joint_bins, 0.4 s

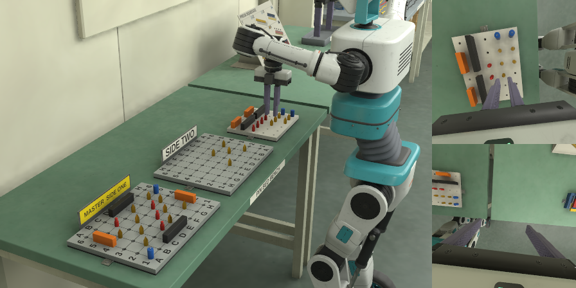R joints -17 109 43 102 114 -109 26, 360 -423 279, 0 0 -100, 0 -100 0, 128. L joints 104 12 -108 102 -79 73 -1, 390 2 57, 0 1 -100, -100 -5 0, 21. Torso joints 372. Base. Camera -422 1834 856, 45 -79 -42, -87 -50 -1

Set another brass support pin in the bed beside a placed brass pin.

128 128 128 128 128 128 128 255 117 121 121 122 117 120 131 43 128 128 128 128
